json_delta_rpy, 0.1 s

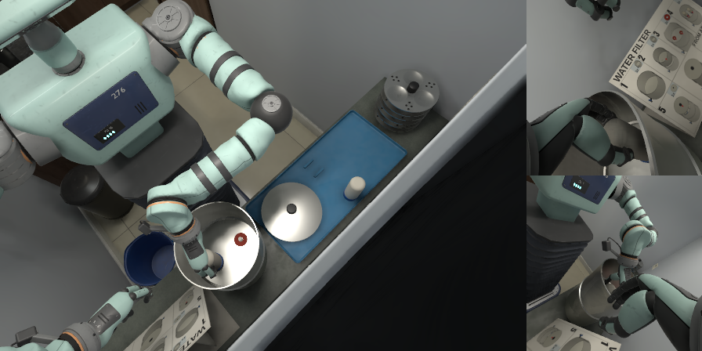R 429 -221 379, 0 0 -100, -17 99 0, 24, tips 13 21 104, 18 58 105, 3 58 106. L 429 -81 262, 0 2 -100, -96 28 0, 40, tips 12 -12 105, 19 -64 105, 4 -65 105. Base. Camera 611 15 989, -31 20 -93, 68 73 -7

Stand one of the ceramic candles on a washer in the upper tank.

{"right": {"grip": 0.30}, "left": {"position": {"x": -0.9, "y": -1.1, "z": -1.1}, "rotation": {"roll": 0.0, "pitch": 0.0, "yaw": -6.0}, "grip": 0.32}}
